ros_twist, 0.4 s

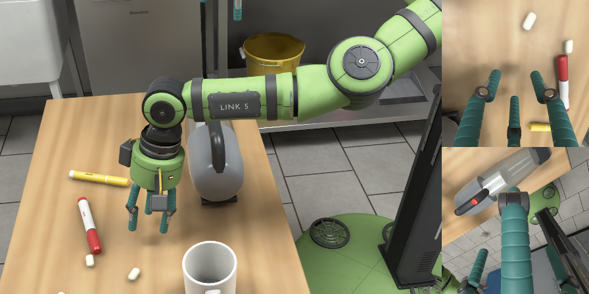R 468 49 308, 0 0 -100, 0 -100 0, 102. L 651 308 45, 21 11 -97, 86 46 24, 47. Camera 597 895 678, -10 -77 -63, -99 13 -1

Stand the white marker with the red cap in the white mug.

right_twist: {linear: {x: 0.000, y: 0.000, z: 0.000}, angular: {x: 0.00, y: 0.00, z: 0.00}}
right_gripper: {position: 0.102}
left_twist: {linear: {x: 0.105, y: -0.011, z: 0.069}, angular: {x: 0.14, y: -0.33, z: -0.37}}
left_gripper: {position: 0.047}
